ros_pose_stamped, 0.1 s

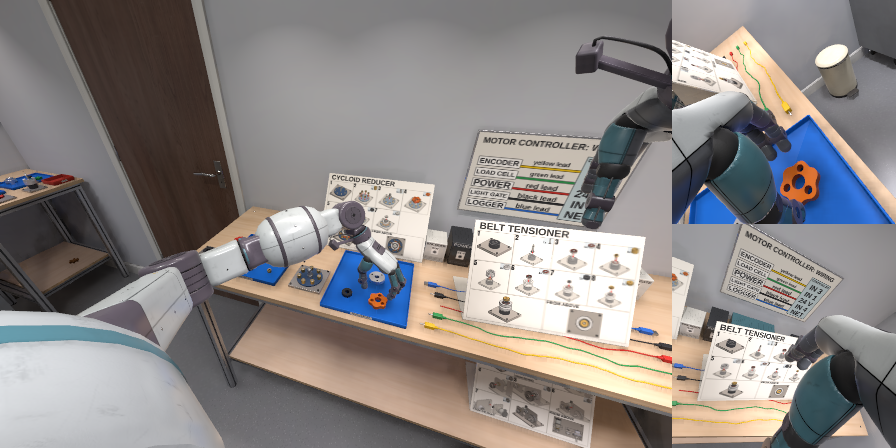R 695 -1 482, 0 0 -100, 100 0 0, 119, tips 21 -13 152, 30 130 154, 6 130 155. L 684 351 65, 0 0 -100, -31 95 0, 63, tips 21 -16 153, 34 -100 154, 9 -100 155. Camera 156 58 663, 64 56 -53, 66 -75 0
right_pose: {position: {x: 0.6945, y: -0.0008, z: 0.4820}, orientation: {x: -0.707, y: -0.707, z: 0.000, w: 0.001}}
right_gripper: {position: 0.1190}
right_thumb: {thumb_x: 0.0213, thumb_y: -0.0135, thumb_z: 0.1519}
right_index: {index_x: 0.0300, index_y: 0.1296, index_z: 0.1536}
right_middle: {middle_x: 0.0057, middle_y: 0.1303, middle_z: 0.1545}
left_pose: {position: {x: 0.6835, y: 0.3508, z: 0.0647}, orientation: {x: -0.156, y: 0.988, z: 0.001, w: 0.000}}
left_gripper: {position: 0.0635}
left_thumb: {thumb_x: 0.0213, thumb_y: -0.0161, thumb_z: 0.1533}
left_index: {index_x: 0.0340, index_y: -0.0997, index_z: 0.1544}
left_middle: {middle_x: 0.0087, middle_y: -0.1002, middle_z: 0.1546}

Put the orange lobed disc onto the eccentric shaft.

right_pose: {position: {x: 0.6937, y: 0.0000, z: 0.4828}, orientation: {x: -0.707, y: -0.707, z: 0.000, w: 0.001}}
left_pose: {position: {x: 0.6835, y: 0.3490, z: 0.0456}, orientation: {x: -0.156, y: 0.988, z: 0.000, w: 0.002}}
left_gripper: {position: 0.0637}
left_thumb: {thumb_x: 0.0214, thumb_y: -0.0160, thumb_z: 0.1532}
left_index: {index_x: 0.0339, index_y: -0.0992, index_z: 0.1544}
left_middle: {middle_x: 0.0086, middle_y: -0.0995, middle_z: 0.1545}
